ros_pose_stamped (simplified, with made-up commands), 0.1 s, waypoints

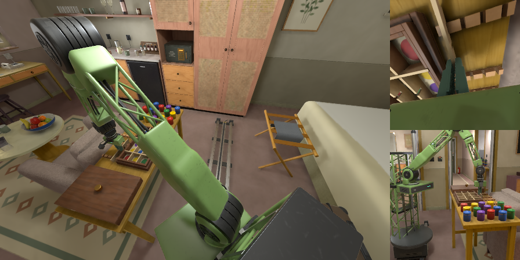R 755 242 20, 0 0 -100, 76 65 0, 5. Base. Camera 6 147 754, 58 -42 -70, -59 -81 0
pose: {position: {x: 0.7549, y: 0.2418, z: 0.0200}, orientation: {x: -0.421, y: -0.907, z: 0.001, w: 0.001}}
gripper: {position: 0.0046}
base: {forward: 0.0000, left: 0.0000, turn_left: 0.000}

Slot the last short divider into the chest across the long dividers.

pose: {position: {x: 0.7549, y: 0.2418, z: 0.0380}, orientation: {x: -0.421, y: -0.907, z: 0.000, w: 0.001}}
gripper: {position: 0.0000}
base: {forward: -0.0001, left: 0.0000, turn_left: 0.000}
